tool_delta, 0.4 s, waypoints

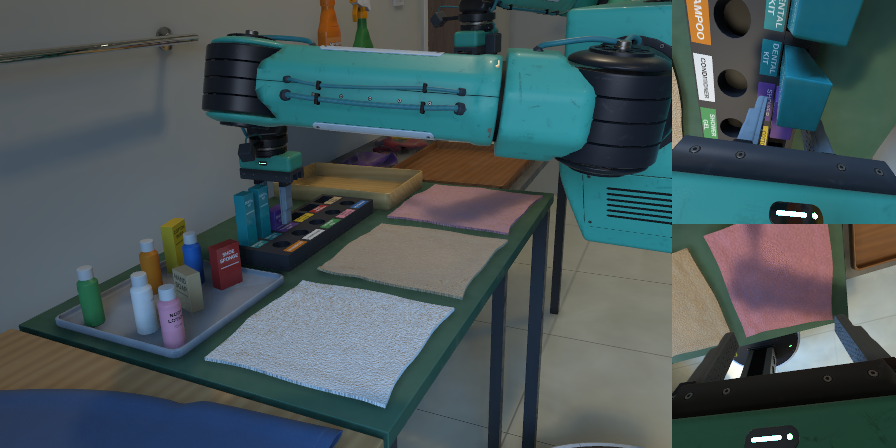R 269 185 1270, 0 100 0, 57 0 82, 110. L -134 369 1116, 0 100 0, -88 0 48, 37. Base. Camera 1173, -2 33 94, 100 6 0

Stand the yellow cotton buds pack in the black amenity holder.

R500500500500500500500 L500501494 B500500500
